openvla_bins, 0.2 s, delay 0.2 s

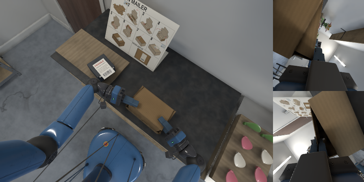R 119 146 612, -59 -71 38, -21 59 78, 8. L -3 62 606, 92 40 1, 25 -56 -79, 0. Base. Camera 726, 5 -32 -95

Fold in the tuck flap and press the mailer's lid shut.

128 128 127 128 128 128 72 128 128 128 128 128 128 0 128 128 128
